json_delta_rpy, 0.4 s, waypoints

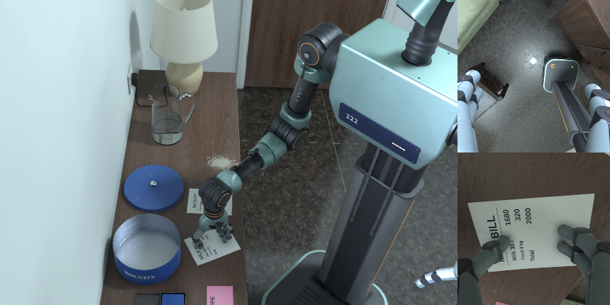R 402 -277 817, 0 0 -100, -94 35 0, 59, tips 0 -39 146, 12 37 147, -12 37 147. L 411 362 1284, 0 0 -100, 0 -100 0, 126, tips 0 75 145, 12 -74 147, -12 -74 147. Camera 1075 334 2149, -53 -45 -72, -69 72 6

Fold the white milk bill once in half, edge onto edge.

{"right": {"position": {"x": 0.0, "y": -2.7, "z": 0.0}, "rotation": {"roll": -0.2, "pitch": -0.1, "yaw": 0.3}, "thumb": {"thumb_x": 0.0, "thumb_y": 0.1, "thumb_z": 0.7}, "index": {"index_x": 0.0, "index_y": 0.4, "index_z": 0.3}, "middle": {"middle_x": 0.0, "middle_y": -0.2, "middle_z": 0.3}}, "left": {"position": {"x": 0.6, "y": 0.0, "z": -0.2}, "rotation": {"roll": 0.0, "pitch": -0.1, "yaw": 0.0}}}
